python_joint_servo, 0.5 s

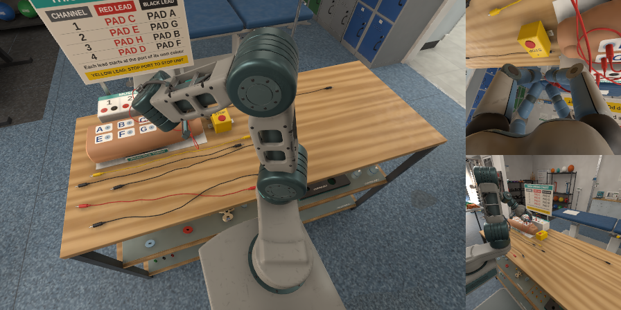R joints 19 -78 9 119 58 38 -9, 567 76 1014, 56 -37 -74, 79 50 35, 17, tips 0 -17 156, 18 0 156, 0 18 156, -15 0 155. Torso joints 566. Base. Head -18 56. Camera 8 141 1526, 53 -17 -83, -31 -95 0
arm.servo_j([0.324, -1.368, 0.153, 2.069, 1.011, 0.661, -0.151])
arm.gripper.move(0.017)
arm.move_thumb(0.000, -0.017, 0.156)
arm.move_index(0.018, 0.000, 0.156)
arm.move_middle(0.000, 0.018, 0.156)
arm.move_ring(-0.015, 0.000, 0.155)
torso.move(0.566)
base.move(0.000, 0.000, 0.000)
head.move(-0.316, 0.975)

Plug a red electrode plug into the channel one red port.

arm.servo_j([0.214, -1.251, 0.267, 1.814, 0.916, 0.642, 0.126])
arm.gripper.move(0.014)
arm.move_index(0.015, 0.000, 0.155)
arm.move_middle(0.000, 0.016, 0.155)
arm.move_ring(-0.016, 0.000, 0.155)
head.move(-0.314, 0.974)
